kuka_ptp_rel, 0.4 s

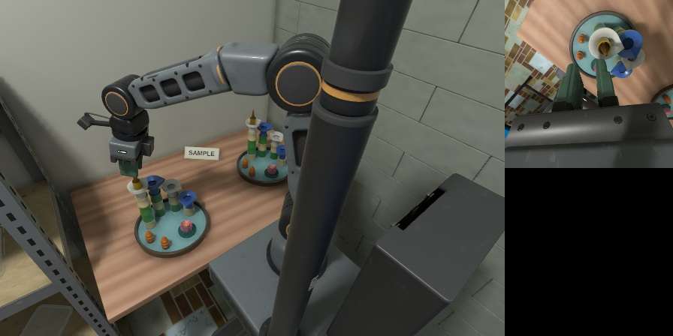R joints -37 4 108 3 56 -16, 392 263 266, 14 16 -98, 79 -61 1, 20. Torso joints 518. Base. Camera -175 357 704, 59 -48 -65, -61 -79 4

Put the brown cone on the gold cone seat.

PTP_REL {A1 -10.80, A2 -1.89, A3 -0.22, A4 -2.80, A5 10.56, A6 12.03}
GRIP(59.8)
